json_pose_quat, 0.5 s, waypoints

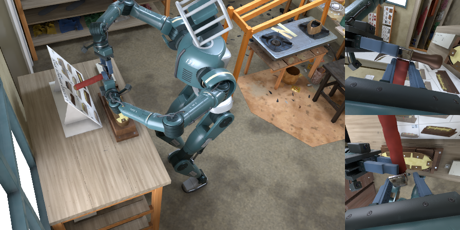R 476 -116 281, -6 34 -94, 24 -91 -34, 50. L 502 -94 264, -1 -100 -5, 0 5 -100, 29. Base. Camera 763 1140 1476, -30 -57 -77, -91 40 7
{"right": {"position": [0.476, -0.116, 0.281], "rotation": [0.175, -0.977, -0.125, 0.006], "gripper": 0.050}, "left": {"position": [0.502, -0.094, 0.264], "rotation": [0.002, -0.004, -0.723, 0.691], "gripper": 0.029}, "base": [0.000, 0.000, 0.000]}

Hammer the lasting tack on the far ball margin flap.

{"right": {"position": [0.473, -0.109, 0.265], "rotation": [0.177, -0.977, -0.120, 0.009]}, "left": {"rotation": [0.001, -0.004, -0.722, 0.692], "gripper": 0.000}}
